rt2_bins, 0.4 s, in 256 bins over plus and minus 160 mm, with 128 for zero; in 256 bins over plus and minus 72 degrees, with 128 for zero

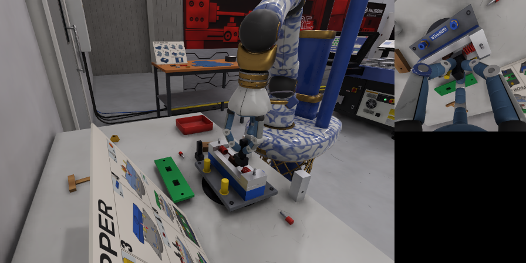R 524 159 144, 0 -1 -100, 97 23 0, 11, tips 0 -16 146, 9 5 146, -12 7 146. Base. Camera 899 411 394, -60 -67 -44, -75 66 2

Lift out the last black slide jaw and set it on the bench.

0 139 165 156 128 128 128 255 128 129 128 127 127 127 129 128 128 128 128 128
